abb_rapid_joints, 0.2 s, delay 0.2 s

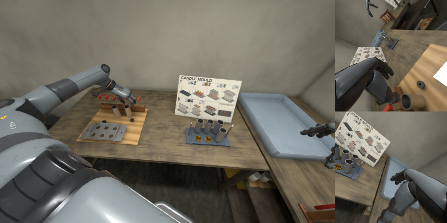R joints 2 89 6 130 74 -66 35, 515 -329 298, 0 -1 -100, 99 15 -1, 96, tips 17 -13 122, 29 106 123, 6 107 125, -18 107 121. L joints 8 87 -11 82 124 -70 -93, 509 526 169, 26 6 -96, -26 97 0, 49, tips 17 -14 124, 27 -79 125, 6 -79 125, -13 -40 67. Torso joints 628. Base. Head 27 45. Camera 123 37 645, 63 32 -70, 46 -89 0
T_ROB_R: MoveAbsJ [1.8,89.5,5.9,130.0,73.6,-65.6,35.5], vmax, fine, tool0;
T_ROB_R: g_MoveTo 96.0;
T_ROB_R: Set_thumb [16.9,-12.7,121.9];
T_ROB_R: Set_index [29.1,106.0,123.5];
T_ROB_R: Set_middle [5.6,107.1,124.6];
T_ROB_R: Set_ring [-18.0,106.9,121.1];
T_ROB_L: MoveAbsJ [8.5,86.8,-10.5,81.8,124.1,-69.5,-93.0], vmax, fine, tool0;
T_ROB_L: g_MoveTo 49.2;
T_ROB_L: Set_thumb [16.6,-13.6,123.8];
T_ROB_L: Set_index [26.5,-79.4,124.7];
T_ROB_L: Set_middle [5.6,-79.2,124.5];
T_ROB_L: Set_ring [-13.1,-40.3,66.6];
Set_torso [627.5];
Set_base [0.0,0.0,0.0];
Set_head [27.1,44.6];

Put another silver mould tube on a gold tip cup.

T_ROB_R: MoveAbsJ [1.4,89.3,6.3,130.1,73.6,-65.7,35.4], vmax, fine, tool0;
T_ROB_R: Set_thumb [16.8,-12.7,121.9];
T_ROB_R: Set_index [29.1,105.9,123.5];
T_ROB_R: Set_middle [5.6,107.0,124.6];
T_ROB_R: Set_ring [-18.0,106.8,121.1];
T_ROB_L: MoveAbsJ [14.4,80.3,-13.4,70.6,119.2,-74.2,-99.1], vmax, fine, tool0;
T_ROB_L: g_MoveTo 49.5;
T_ROB_L: Set_thumb [16.6,-13.7,123.8];
T_ROB_L: Set_index [26.8,-79.4,124.6];
T_ROB_L: Set_middle [5.6,-80.0,124.5];
T_ROB_L: Set_ring [-13.3,-40.3,66.7];
Set_base [0.0,0.1,0.0];
